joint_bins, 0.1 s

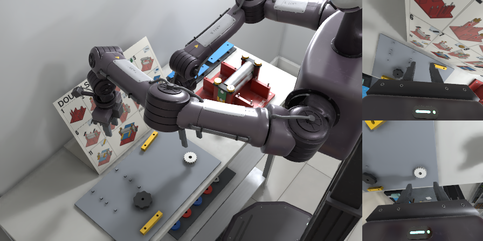R joints 84 2 -106 75 -65 18 3, 410 96 100, -29 22 -93, -33 -94 -12, 56. L joints 99 23 -117 56 -75 20 -46, 626 237 185, 0 0 -100, 19 -98 0, 36. Torso joints 840. Base. Camera 38 831 1206, 31 -55 -77, -87 -49 0

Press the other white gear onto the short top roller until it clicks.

123 120 124 116 127 129 129 130 128 128 128 128 128 128 128 84 128 128 128 128
